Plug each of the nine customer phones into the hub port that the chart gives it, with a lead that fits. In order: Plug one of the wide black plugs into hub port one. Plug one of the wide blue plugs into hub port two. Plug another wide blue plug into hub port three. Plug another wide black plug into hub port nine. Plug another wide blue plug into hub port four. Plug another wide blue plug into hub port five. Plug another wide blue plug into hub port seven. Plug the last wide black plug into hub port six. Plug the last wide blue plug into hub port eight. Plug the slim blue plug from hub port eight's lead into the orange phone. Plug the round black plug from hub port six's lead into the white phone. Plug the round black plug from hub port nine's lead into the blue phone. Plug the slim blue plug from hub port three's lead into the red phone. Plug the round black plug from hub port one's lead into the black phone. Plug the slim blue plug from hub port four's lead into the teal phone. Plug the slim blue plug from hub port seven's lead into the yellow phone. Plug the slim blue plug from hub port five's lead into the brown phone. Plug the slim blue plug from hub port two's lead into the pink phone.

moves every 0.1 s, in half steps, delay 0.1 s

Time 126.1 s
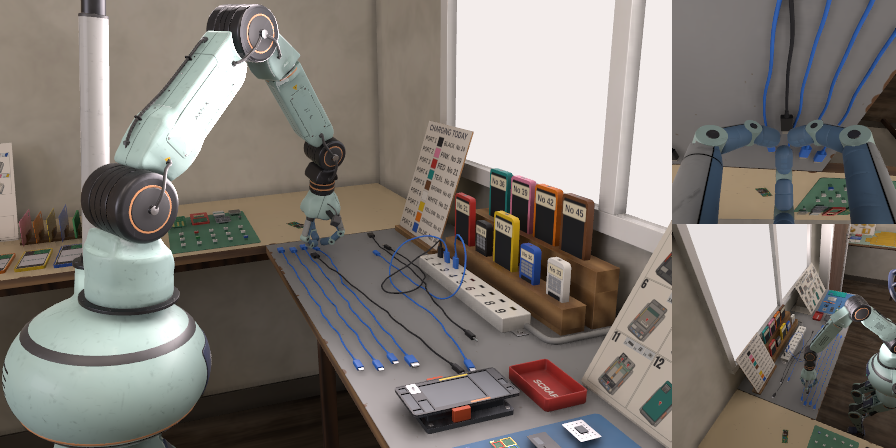C517 R484625614489596525401486508010t500487632i511506633m488507632e457500550

R495516462480508493500t500505500i495497500m504498500
R496520459479508491500t500505500i495497499m504497500
R496520468485508492500m504497500
R499520480491504496500t500501499i498499498m502499499
R500522491495502498500t500503498i495497497m504498497
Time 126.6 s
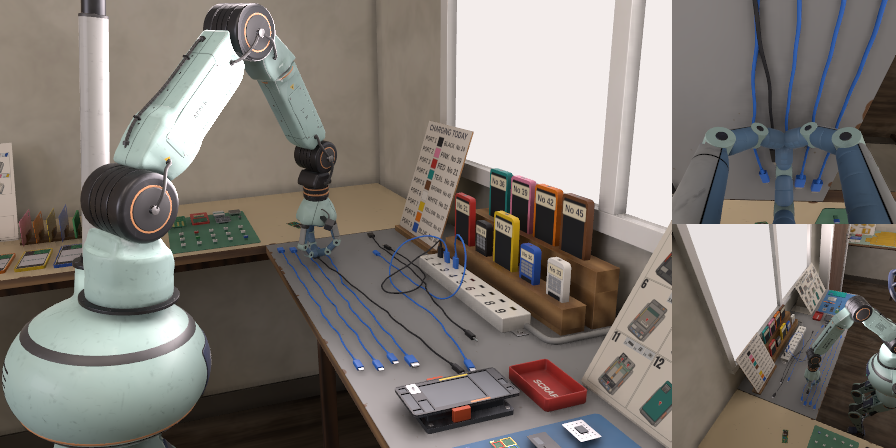C517 R483629604496599511402494517000t500493634i507504634m493504634e456500550

R499522498i494497496
R493516499t500504498
R486510496
R481504494
R478500494t500505497i493495494m506496495
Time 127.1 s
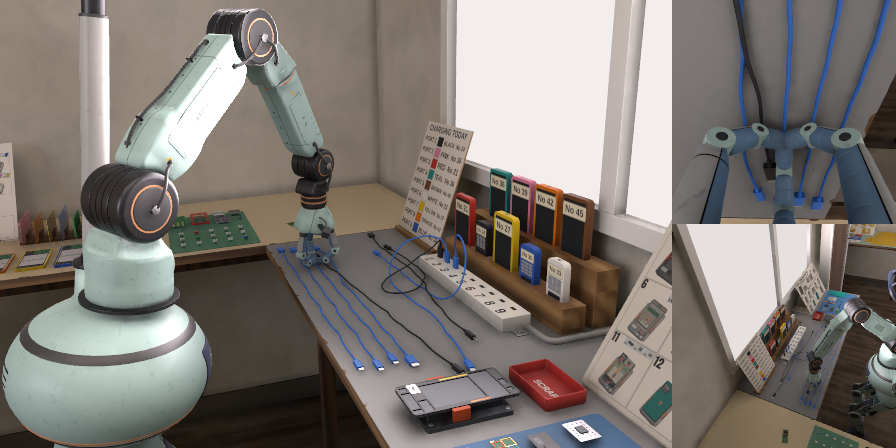C517 R482634602497600508402496518000t500494633i506504634m493504633e456501553

R481490494t500506496i491494493m508495494
R488480499
R499472512504496503500t500503497i495496495m505497495
R508472523509494504500t500497499i501500498m499501498
R516478534512492505500t500493500i506503499m495503500
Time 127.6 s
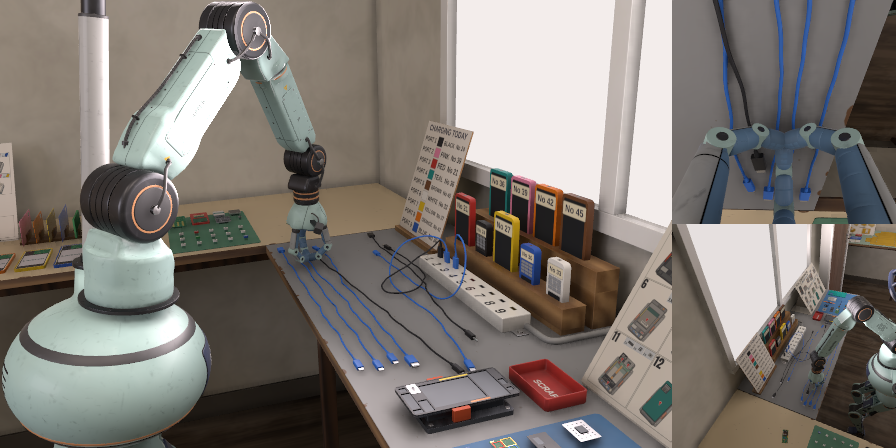C517 R478630602496599510402495517000t500494632i506504633m493504633e454498551

R520482541514492506500t500493501i506503500
R517486541514492506500
R514488534514492504500
R508492519508496502500
hold
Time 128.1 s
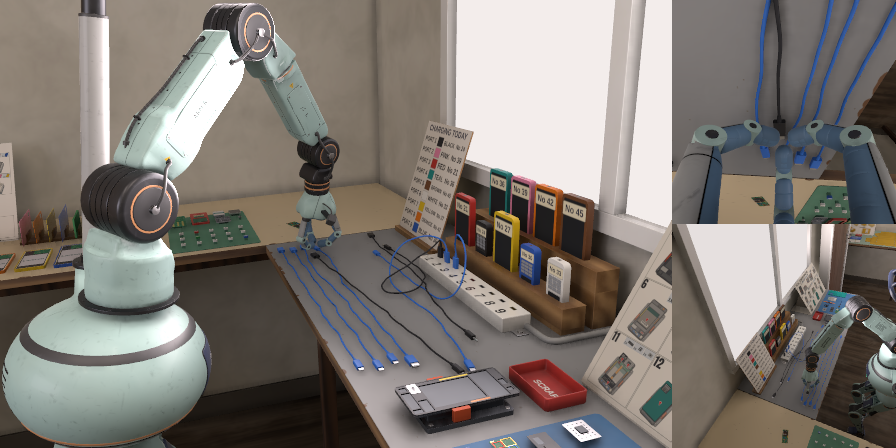C517 R482625613491597521401489509011t500486633i512507633m488507633e456499550

hold
hold
R501518502
R501534502497500499500
R501542502
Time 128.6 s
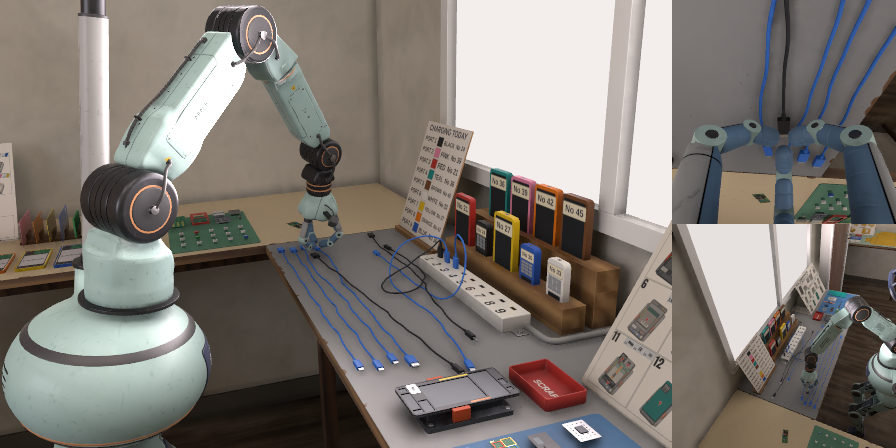C517 R483627613490597522401488508011t500486633i512507633m488507633e457500551

R498538501
R500528500
R500516500
hold
R499510498m499500503
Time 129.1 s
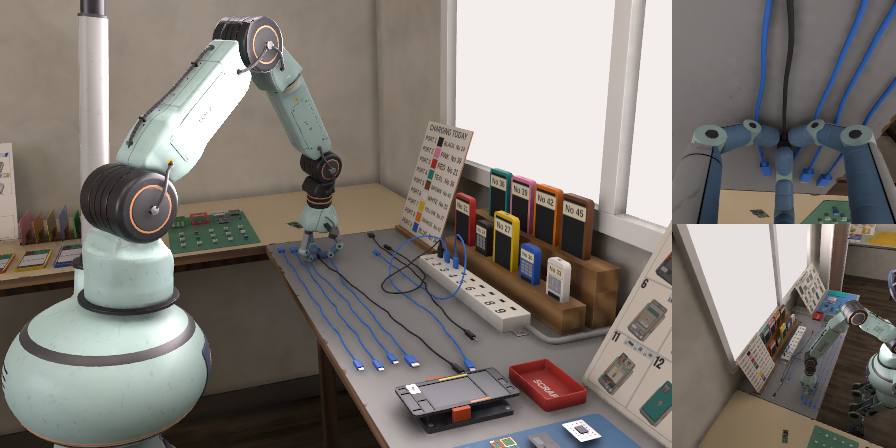C517 R483634614491597521401489508011t500486633i512507633m489507630e459505555

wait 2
R501512497t500505500m502499503
R501514497
R499514498t500500499
Rt500499499
hold
R499512498m497501503
R499510498t500503499i496498498m500500502
R499508498t500504498i495497497m501499501
Ri495497497m502499501
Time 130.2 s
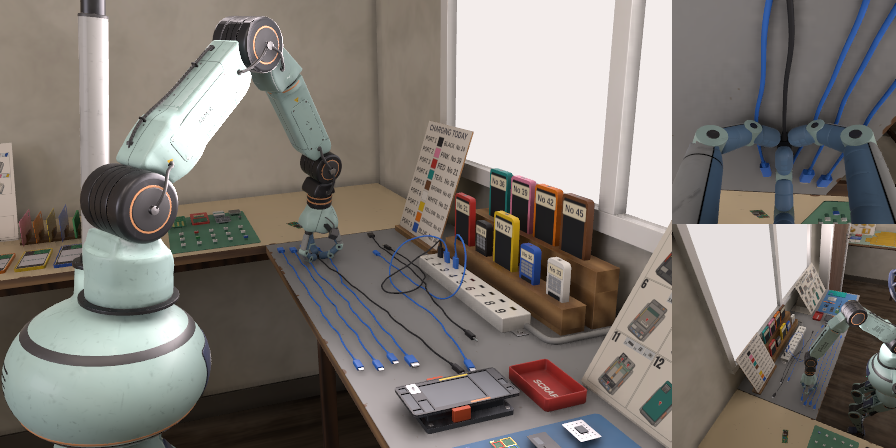C517 R483634614491597521401489508009t500487633i512507633m490506629e459505555

R499506498t500504497i494497496m503498500
Rt500505497i494496496
R500502500i493496495m503498500
R500496500
R498488501t500505497i494495495m502499500
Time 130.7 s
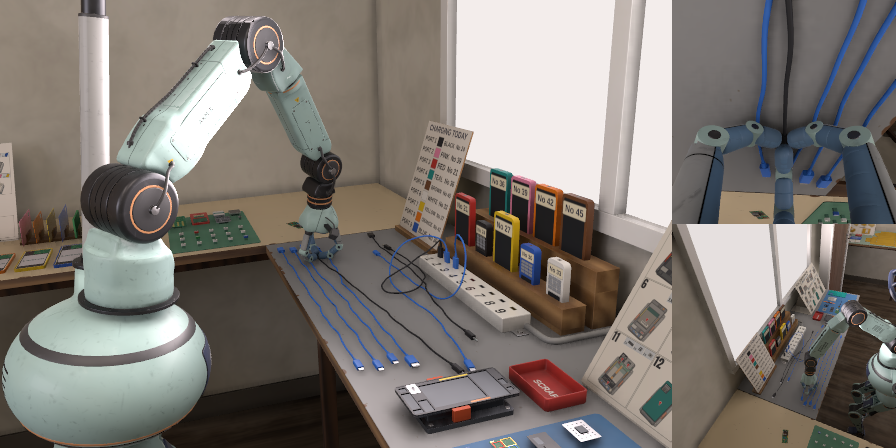C517 R483634614491597521401489508003t500490631i509506631m493504628e459505554

R498472501i496497498m501500501
R500460500t500503499i497497498m500500501
R500458500
R500462500
R500478500i497498498m500500501
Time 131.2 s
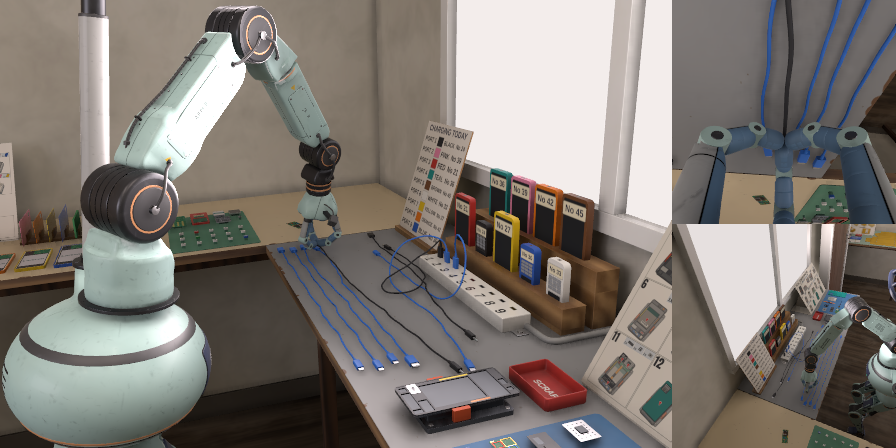C517 R483625614491597521401489508001t500491631i508505631m493504629e456501551

R500492500t500502499i498498499m499500501
hold
Ri497497498m500500501
R500498500i498498499
R501482502
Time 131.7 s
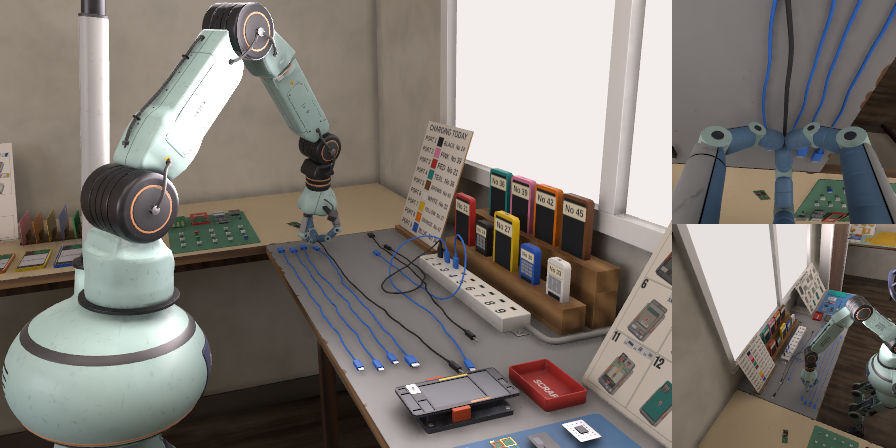C517 R482623614491597521401489508001t500491632i508505632m493504630e455499550

R503462501t500503499i497497498
R504436500i496497497m501499499
R509420495497504499500t500504498m502499499
R518432474494514501500t500503498m501499500
R526454452492524502500t500504498m502499500
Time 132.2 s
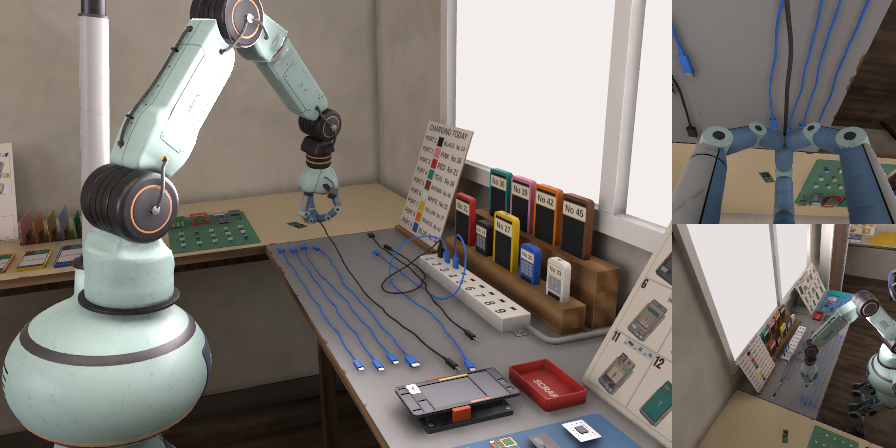C517 R484608613492598520401489511001t500492632i508506632m493504630e452493545

R535472434491530500500i495496496m503498499
R540482422489534501500t500505497i494495495m503498498
R540486419488536502500i494495496
R541486421487536500500i494495495m503498498
R541488421488536499500t500506496i493495494m504497497
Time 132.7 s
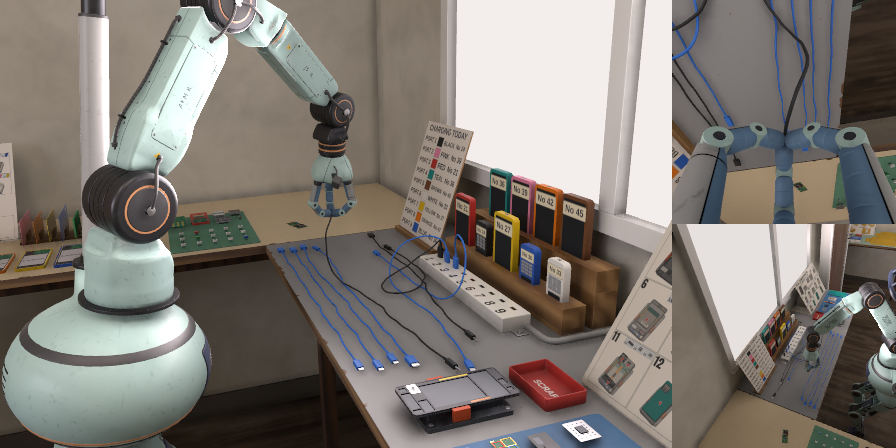C517 R494601593495599513410490542001t500492632i508506633m494504630e450487534

R541488421488536499500
R540486419487536500500
R541486421487536500500
R541486421487536500500
R541486421489536501500
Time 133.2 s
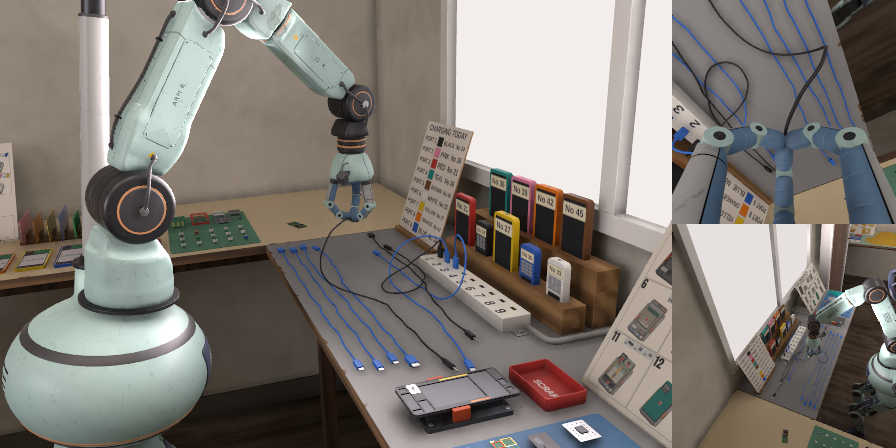C517 R506598570498600504430496571001t500492632i508506633m494504630e451484526

R541488421489534501500
R541488421487534500500t500505497i494495495m503498498
R544490417488536502500i493495495m504498498
R546496416489538506500t500506496m504497497
R546500416492536507500i493494494
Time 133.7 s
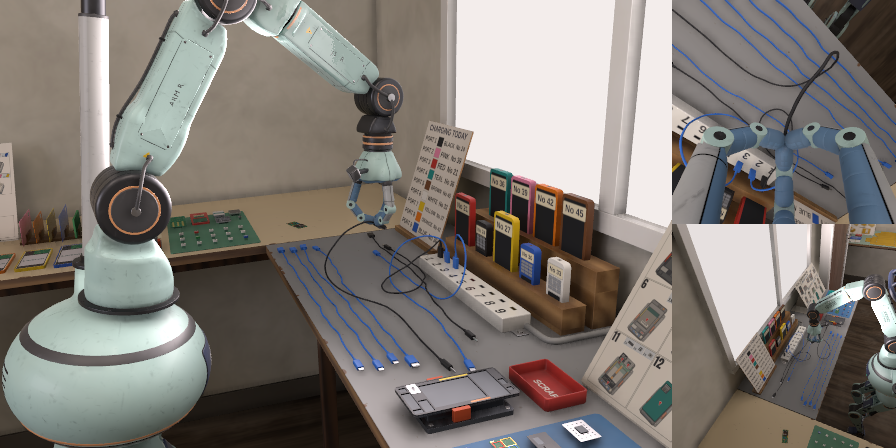C517 R518594548495600495458502591001t500492633i507506633m494504630e454484520

R547504414492536507500
R547506414490536507500
R547506414491536509500
R548504415493534508500
R549504414493534508500
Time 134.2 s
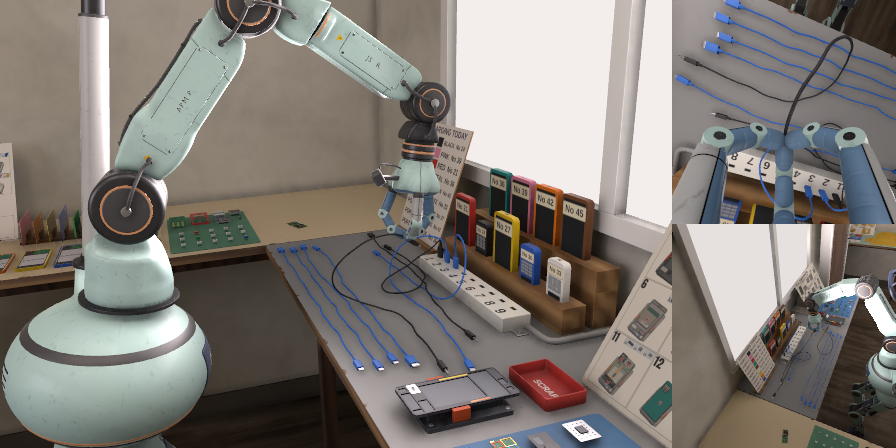C517 R531595524485599492491507599000t500492633i507506633m494504630e465490515

R548506415492536507500t500505497i494495495m503498498
R546512421492534507500i493494494m504497497
R547532443494526506500i494495495m503498498
R545554469496516505500t500506496i493494494m504497497
R545574494498508501500
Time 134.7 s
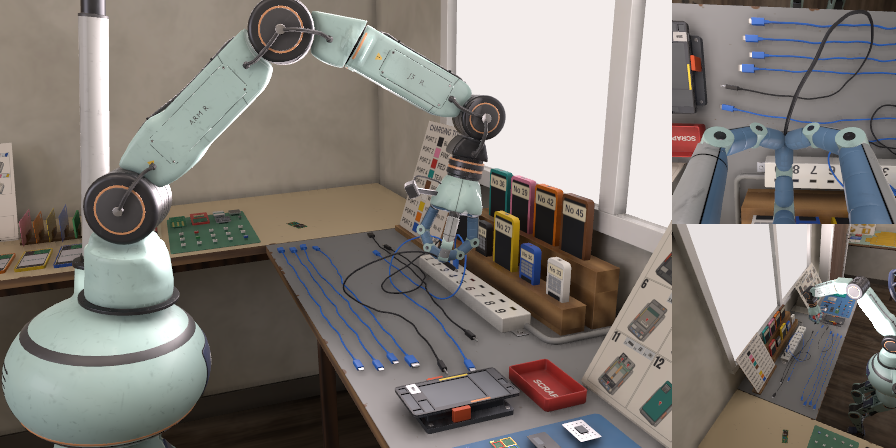C517 R544601504476597493520512597000t500492633i507506633m494504630e479501507

R543584513
R540582519499500498500
R534572516
R529556512
R525540509
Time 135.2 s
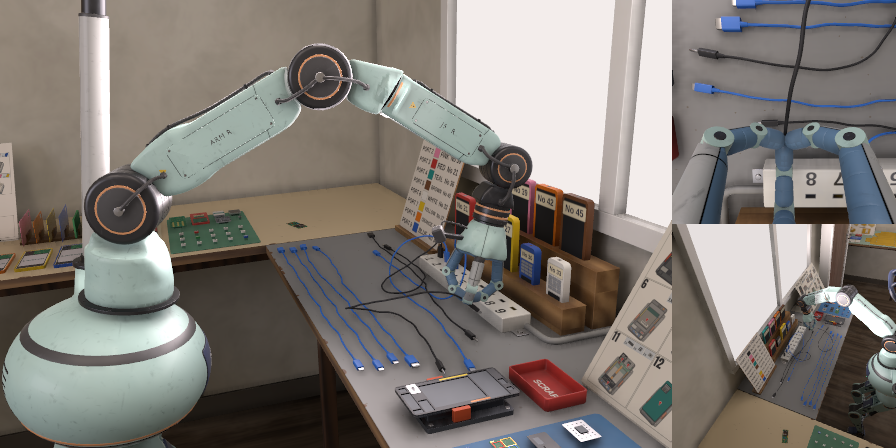C517 R555622507474596492522513597000t500492633i507506633m494504630e493519508

R522516506502498492500t500505497i494495495m504498498
R519498506505500484500t500504497i495495496m502498499
R519486506507500476500
R517484507509500470500
R517486507510500467500t500505497m503498498
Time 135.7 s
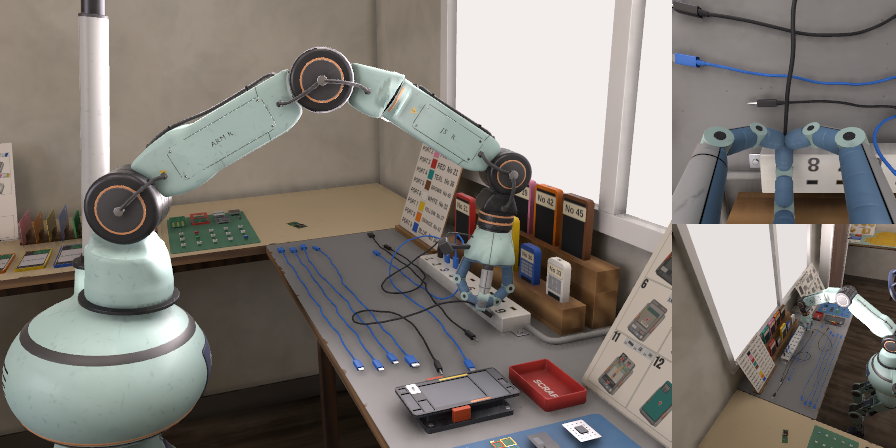C517 R561623509488599496523506597001t500492633i508506633m494504631e493520508

R514490506511500465500t500504497i495496496
R514494504510500463500t500504498m502499499
R511496503511500462500i496496497m501499499
R511498503512500467500t500503498
R511498503508500473500
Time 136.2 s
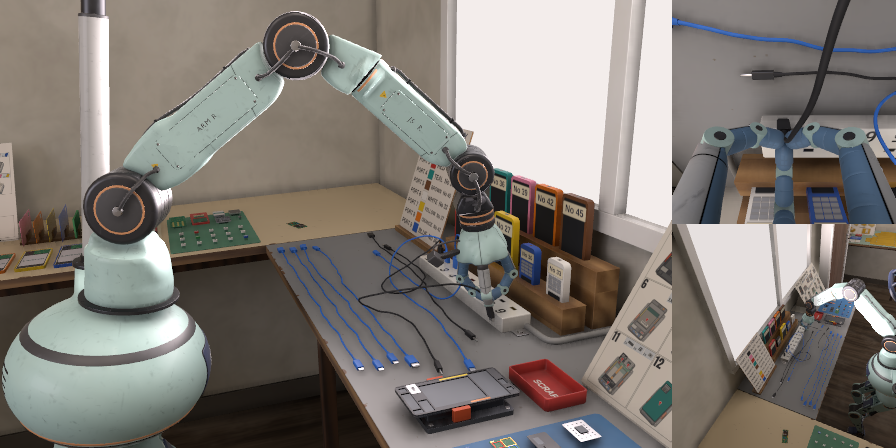C517 R566621510521598506522489597001t500492633i508506633m494504631e485507506

R505498502
R500496500500500500500
R496488500496500514500
R496480500494500526500
R504472500492500532500t500504497i495496496m502499499
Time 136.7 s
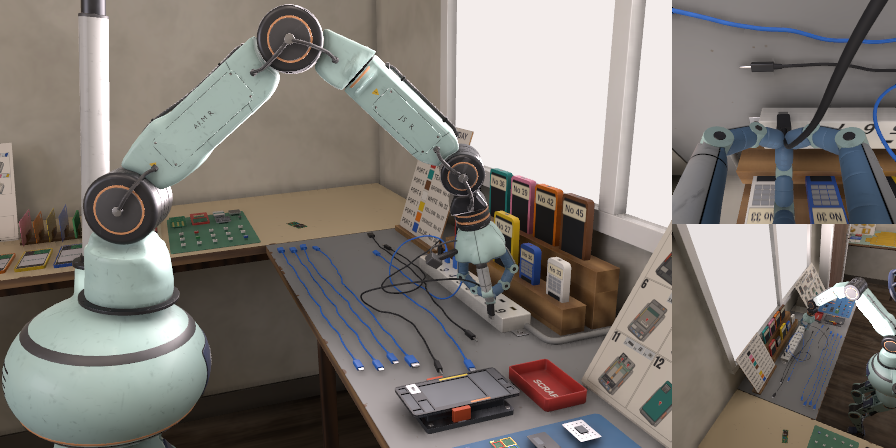C517 R566619511523597507522488597001t500491633i508506633m494504631e482505506

R518470504494500531500t500505497
R535478511499500528500i494495495m503498498
R544492515503498526500t500506496i493495495m504497497
R539498513504498520500i493494494m505497497
R527500508502500512500t500506496i492494494
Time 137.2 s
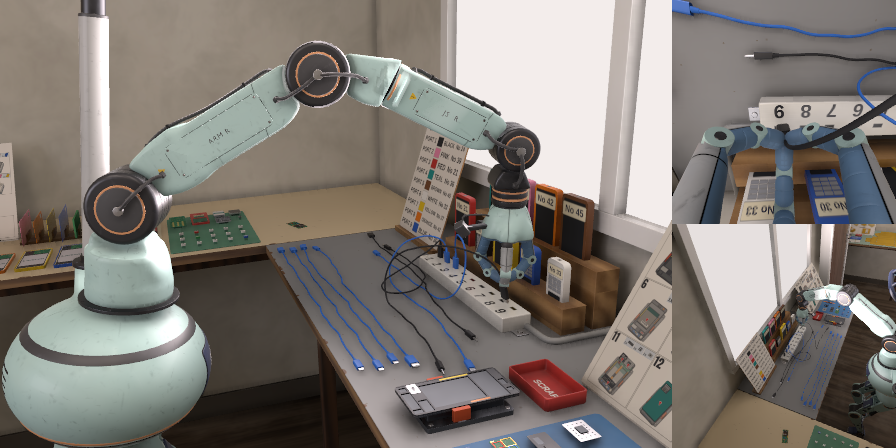C517 R573614513497600505523496597000t500492633i507506633m494504631e492518507

R514500504i493495495m504497497
R504502503501500502500t500504498i496496497m502499499
Rt500503498m501499499
hold
hold
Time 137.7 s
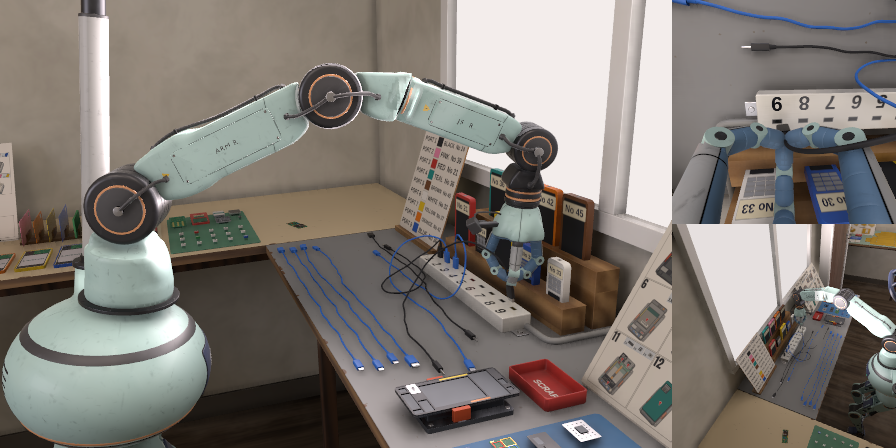C517 R575614514493600506523496597000t500492633i507506633m494504631e497527507

hold
hold
hold
hold
hold
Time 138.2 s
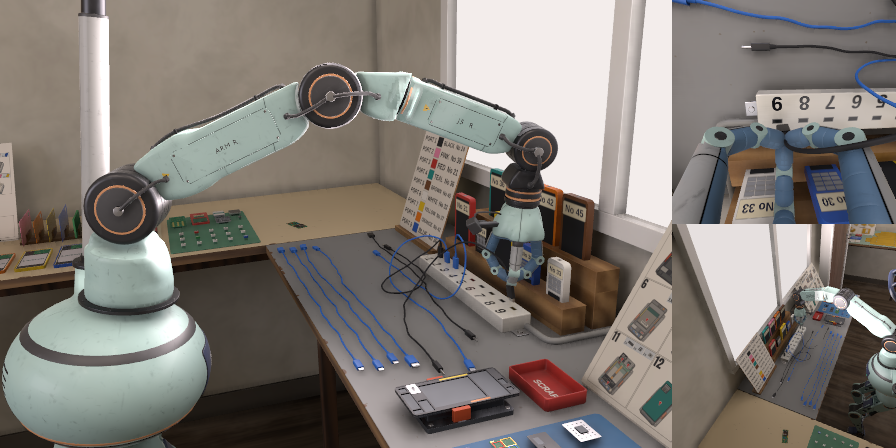C517 R575614514493600506523496597000t500492633i507505633m494504631e497526507

hold
R499506494500510500500
R500510491500520500500
R499510494500514500500
R499508498
R500506500
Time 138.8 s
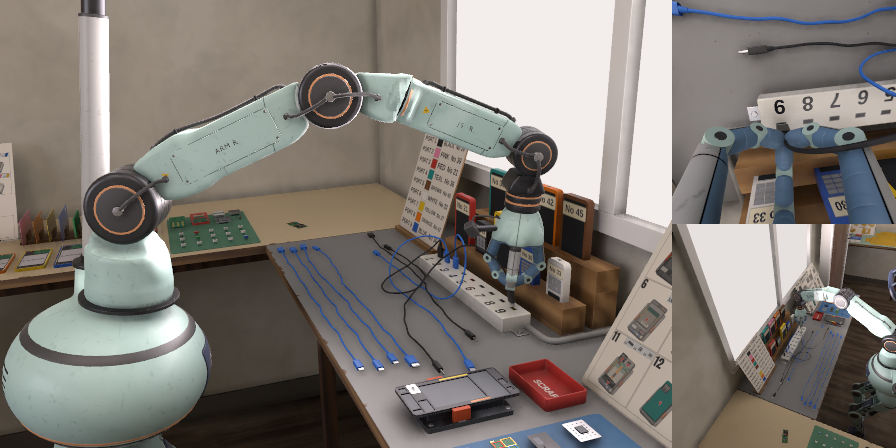C517 R575616513493600507532496595000t500492633i507505633m494504631e497526506

R500506500
R500506500
R501506502
R505504502
R507502501
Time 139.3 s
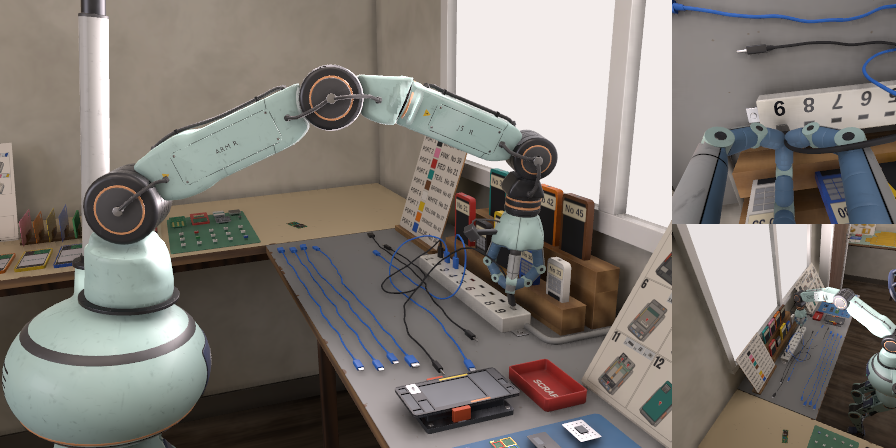C517 R575617513493600507532496595000t500492633i507505633m494504631e497527506

R510504501t500504498m502499499
R510506501t500504497i495496496m503498498
R505508502t500505497i494495496
R503510501i493495495m504497497
R500510500t500506497m505497497
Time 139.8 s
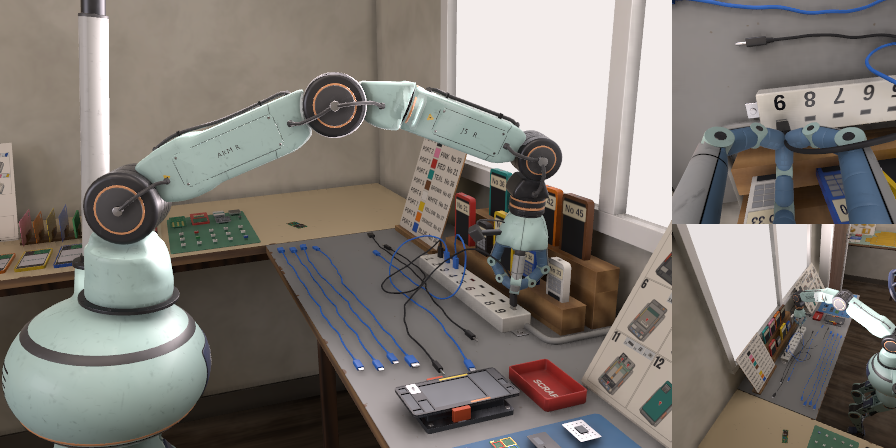C517 R577618513493600507532496595000t500492633i507506633m494504631e498530506

Rt500506496i492494494m505497496
hold
hold
R502514499
R500518500
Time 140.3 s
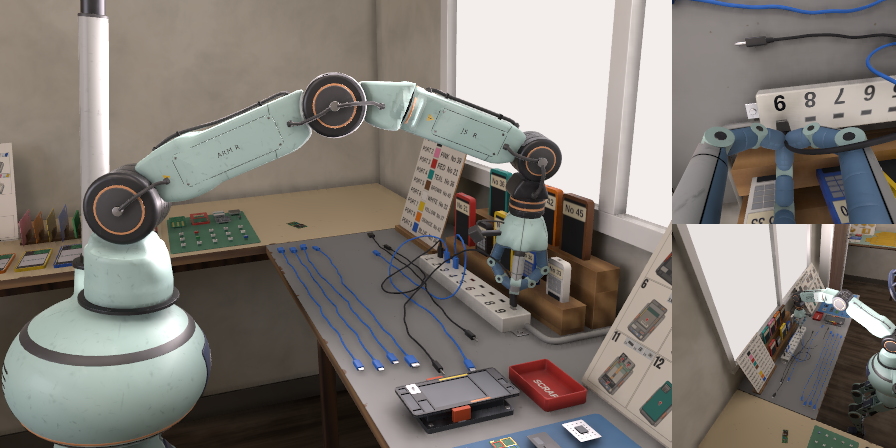C517 R577618513493600507532496595000t500493632i507506633m494504631e498530506

R500520500
R501522502
R500522500
R500514500
hold
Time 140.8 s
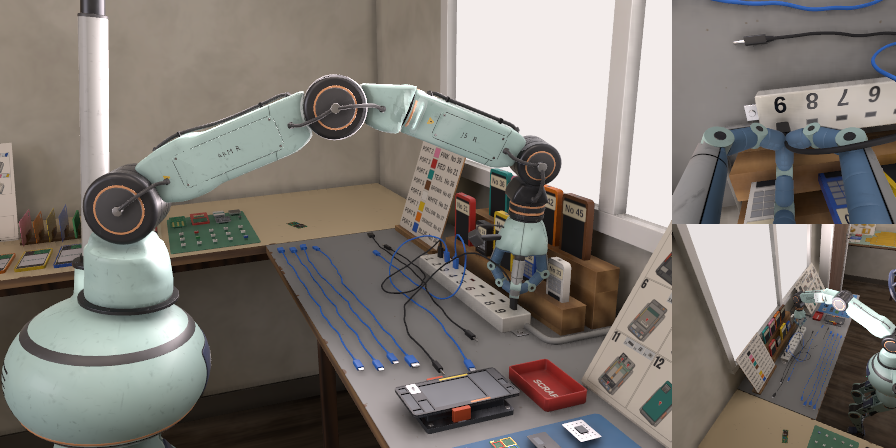C517 R577620513494600507532496595000t500493632i507506632m494504631e499531506

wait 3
R501506502
R501500502
R501498502t500502498i496496496m502498498
Rt500496500i502500499m496502501
Rt500492500i506502500m492504502
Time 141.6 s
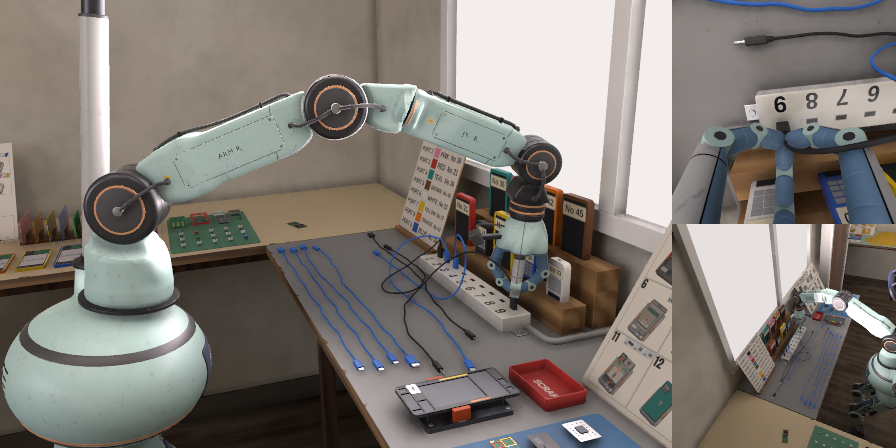C517 R577619513493600507532496595000t500492632i507506633m494504631e499531506

Rt500492500i507503500
Rt500494500i506503500m495503501
Rt500498500i503501500
hold
hold
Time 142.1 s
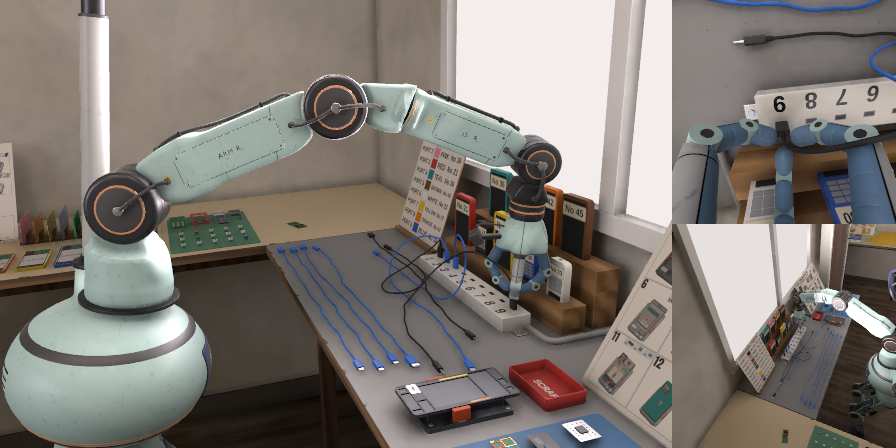C517 R577619513493600507532496595016t500483632i514508632m487508632e499531506

hold
R500494500m499501500
R500490500500496500500
R500492500503468496500
R500498500504438495500
R500500500505426497500m499500501
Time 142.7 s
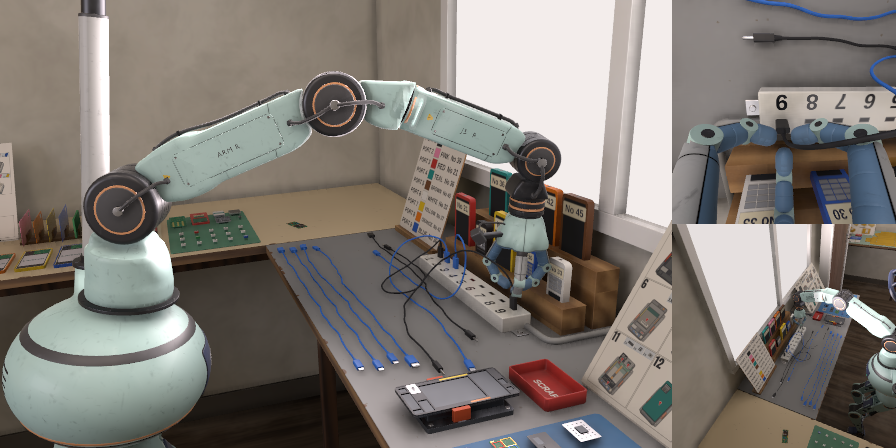C517 R577618513494600507515494599017t500483632i515508632m486508632e498530506

R500500500507424496500
R500500500506424494500
R500500500506424494500
R500500500506424494500
R500500500504422495500
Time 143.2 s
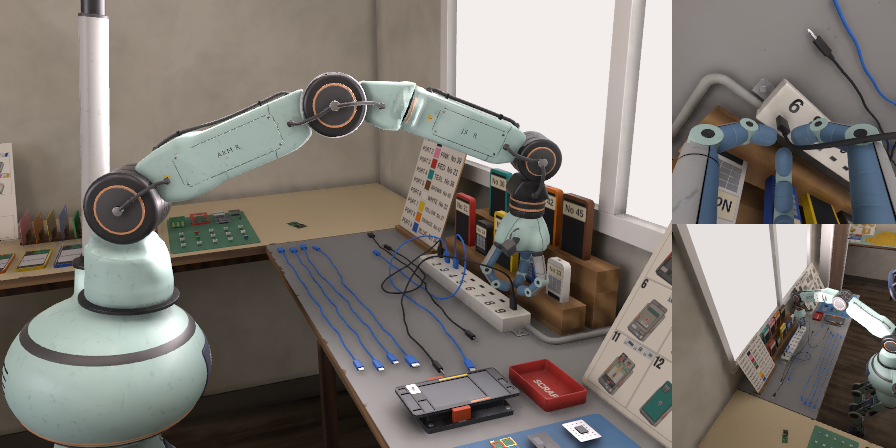C517 R577618513493600507445490583017t500483632i515508632m485508633e498530506

R500500500504422495500
R500498500506428494500
R499486498504456495500
R496470497502486499500
R493452499
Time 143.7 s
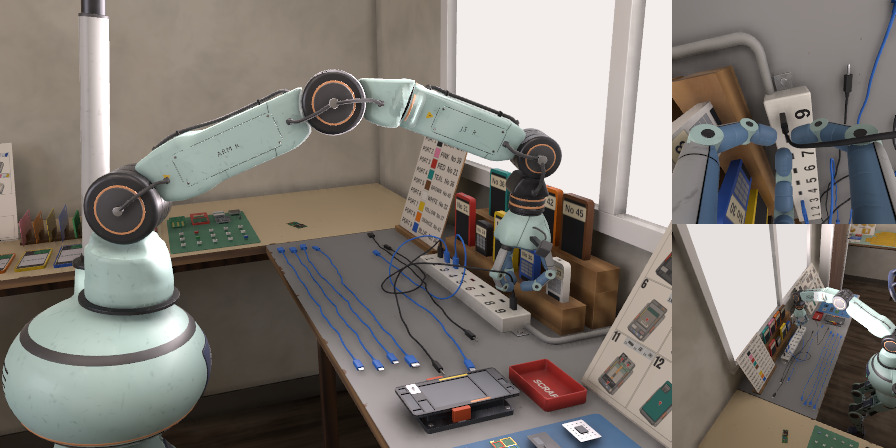C517 R577616513494600507409491540018t500483632i515508632m485508633e498529506

R490436499
R492422498
R492420498
R492432498
R495448498
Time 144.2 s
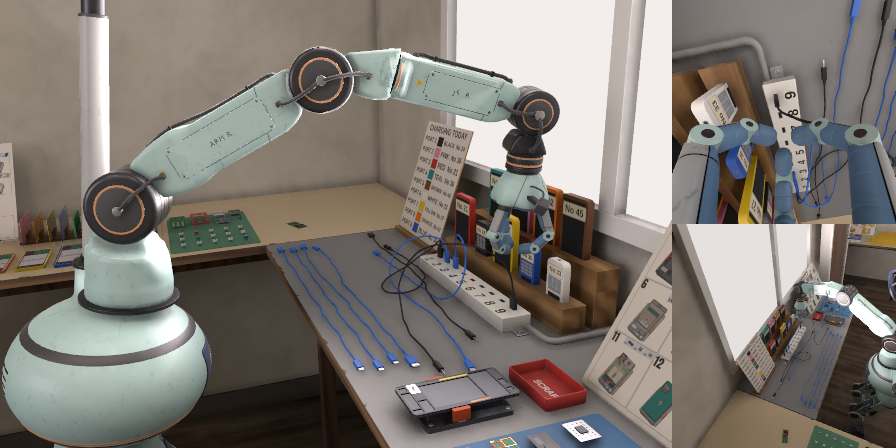C517 R575597512494600507409491540018t500483632i515508632m485508633e493520505

R497472499
R500492500
R500500500
hold
hold
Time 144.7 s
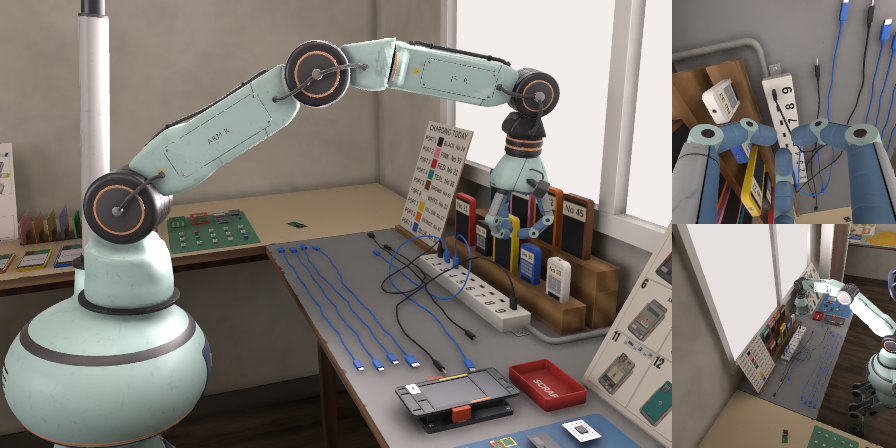C517 R574592512493600507409491540018t500483632i515508632m485508633e492518505

hold
hold
R500484500
R495466498
R481450494
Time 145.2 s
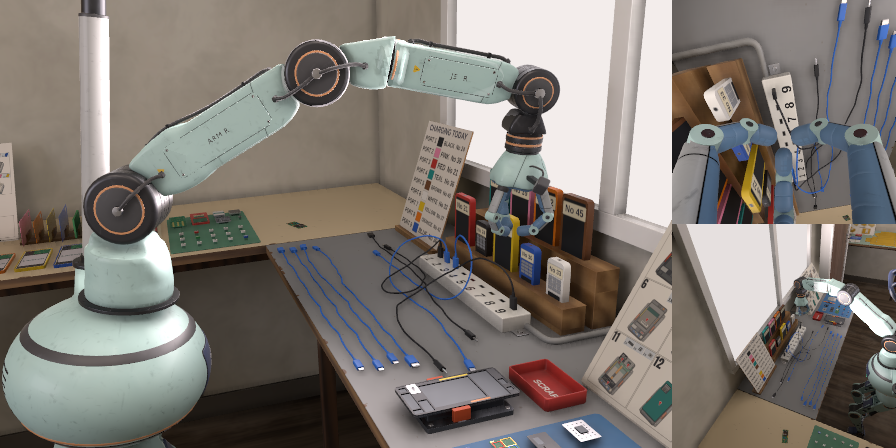C517 R574589512493600507409491540018t500483632i515508632m485508633e492518505

R465442489
R441452488500498500500
R425470495
R421488518503498501500
R425502543503496501500
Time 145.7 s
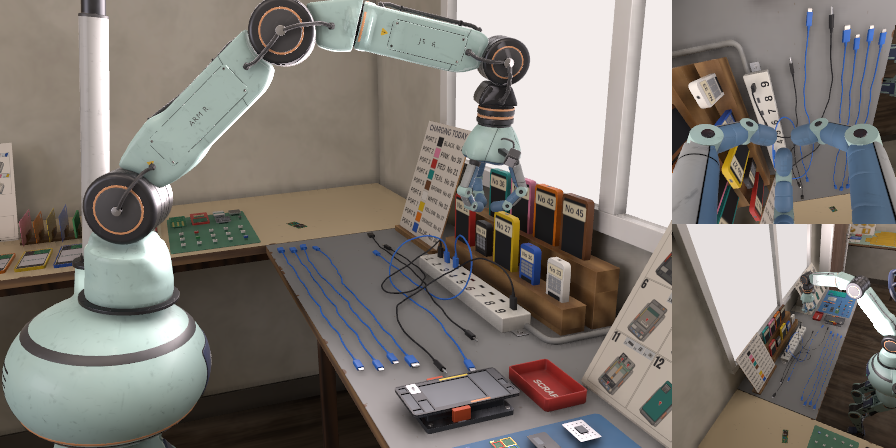C517 R560578511494600508408492539018t500483632i515508632m485508633e480502505

R432512564503496501500
R435516578
R438518583503498501500
R438518583504496500500
R438518583
